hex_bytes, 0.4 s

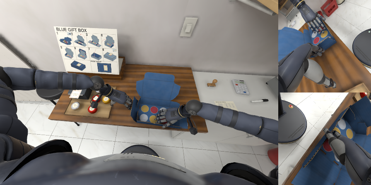R 214 663 213, 30 95 7, -95 30 6, 30, tips 58 103 74, 27 144 97, 4 152 103, -18 145 97, -40 122 85. L -113 599 285, -5 100 1, -99 -5 14, 95, tips 16 9 124, 21 -104 125, 4 -97 125, -13 -104 122, -28 -103 103. Base. Head 7 57. Camera 1546, 0 84 54, 100 0 0

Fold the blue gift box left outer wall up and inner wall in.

7627FA80F7DF78F6ABD947C281F7F98008008008048197E880080080080080080080256770B80080080018F8027D380D7FF83480780080080080183B7FF80784581E800800800800800
